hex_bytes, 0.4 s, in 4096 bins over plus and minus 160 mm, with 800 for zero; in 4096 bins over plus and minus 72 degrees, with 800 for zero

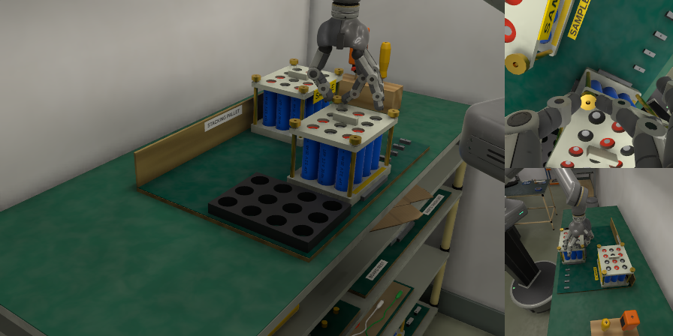R 204 451 1267, 0 100 0, 97 0 -24, 16, tips 0 -22 175, 30 94 176, 0 18 177, -30 94 176. Base. Camera 623, 1 45 89, 100 -2 0

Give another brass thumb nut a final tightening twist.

800800800800800800D7280071384F80080080080094487F800800800800800800
